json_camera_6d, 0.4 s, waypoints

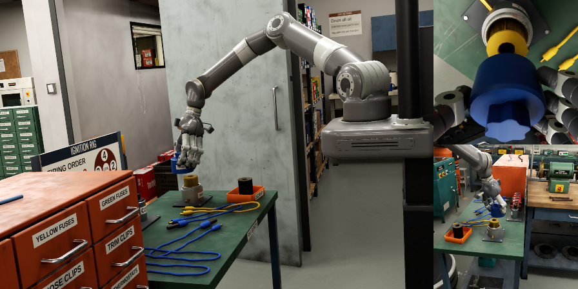R -130 60 1785, -22 98 1, 45 11 -89, 76, tips 0 -49 176, 30 42 178, 0 51 178, -30 43 178. Base. Camera 502, -9 -98 -16
{"arm": {"position": [-0.130, 0.060, 1.785], "rotation": [0.865, 0.192, 0.464, 0.452, 0.106, -0.886], "gripper": 0.076, "thumb": [0.000, -0.049, 0.176], "index": [0.030, 0.042, 0.178], "middle": [0.000, 0.051, 0.178], "ring": [-0.030, 0.043, 0.178]}, "base": [0.000, 0.000, 0.000]}

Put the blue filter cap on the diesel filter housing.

{"arm": {"position": [-0.102, 0.073, 1.802], "rotation": [0.878, 0.201, 0.434, 0.421, 0.105, -0.901], "gripper": 0.061, "thumb": [0.000, -0.021, 0.170], "index": [0.030, 0.030, 0.176], "middle": [0.000, 0.026, 0.175], "ring": [-0.030, 0.030, 0.176]}, "base": [0.000, 0.000, 0.000]}
